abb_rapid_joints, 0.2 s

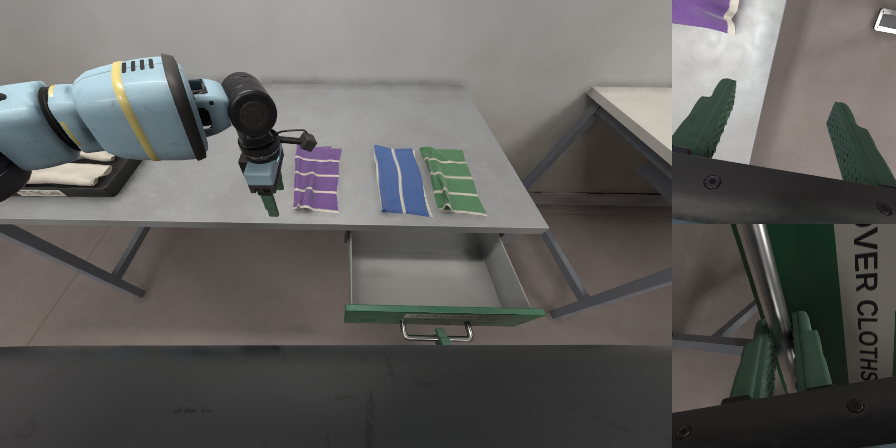R joints 49 54 -111 121 -56 -88 28, 284 -251 690, 90 -2 -43, 43 -1 90, 14. L joints 121 29 -101 92 95 -82 -28, 531 133 914, -1 1 -100, -100 1 1, 69. Torso joints 413. Base. Head 0 55. Camera 183 -1 1308, 57 0 -82, 0 -100 0
T_ROB_R: MoveAbsJ [48.9,54.4,-111.1,121.3,-56.4,-88.0,27.8], vmax, fine, tool0;
T_ROB_R: g_MoveTo 13.7;
T_ROB_L: MoveAbsJ [121.2,29.0,-101.3,92.4,94.6,-81.8,-27.8], vmax, fine, tool0;
T_ROB_L: g_MoveTo 68.6;
Set_torso [413.1];
Set_base [0.0,0.0,0.0];
Set_head [-0.1,55.0];

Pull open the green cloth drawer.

T_ROB_R: MoveAbsJ [48.2,54.5,-111.4,121.9,-57.3,-88.8,27.5], vmax, fine, tool0;
T_ROB_R: g_MoveTo 0.4;
T_ROB_L: MoveAbsJ [121.2,29.1,-101.3,92.6,94.6,-81.8,-27.7], vmax, fine, tool0;
Set_head [0.0,55.0];
